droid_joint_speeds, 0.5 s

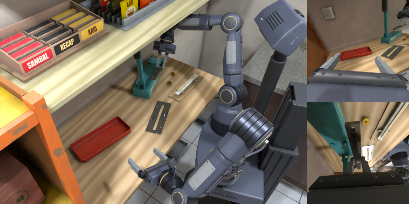R joints 31 15 19 84 10 81 80, 451 -273 154, 5 57 -82, -100 9 0, 21. L joints 41 -4 -14 133 76 76 20, 365 294 153, 81 -58 -13, -59 -76 -28, 110. Torso joints 433. Base. Camera 176 830 998, 20 -69 -70, -96 -28 0

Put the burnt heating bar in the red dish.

[-0.34, -0.16, 0.13, 0.50, 0.04, -0.54, 0.51, 0.85, 0.00, 0.00, 0.00, 0.00, 0.00, 0.00, 0.00, 0.00, 0.000, 0.000, 0.000, 0.000]
